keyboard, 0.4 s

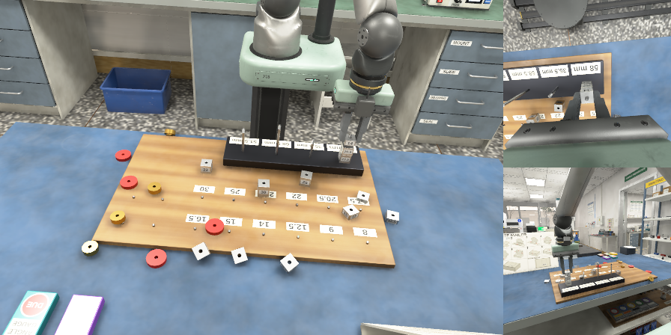R 239 474 673, -2 100 1, 100 2 -6, 24. Base. Camera 579, 3 65 76, 100 -5 0

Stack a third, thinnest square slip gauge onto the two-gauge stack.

> a1 f5 k1 l1 x23
